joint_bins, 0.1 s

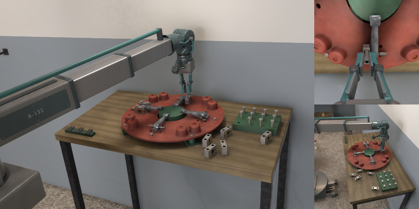R joints 18 94 217 195 0 -94 -18, 879 -265 920, 0 0 -100, 0 100 0, 12. Torso joints 597. Camera -374 -805 1468, 80 44 -41, 45 -89 -9

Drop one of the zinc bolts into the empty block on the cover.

128 127 128 128 128 129 128 0 128
